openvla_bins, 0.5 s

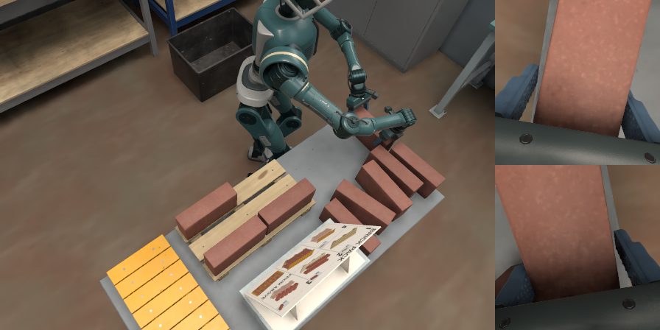R 618 -120 1779, -16 35 92, 81 -49 32, 74. L 529 -229 1836, 21 76 61, -80 49 -34, 78. Base. Camera 1536, 4 -50 -86

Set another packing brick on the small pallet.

128 128 127 129 128 128 132 128 128 128 128 128 127 133 128 128 128
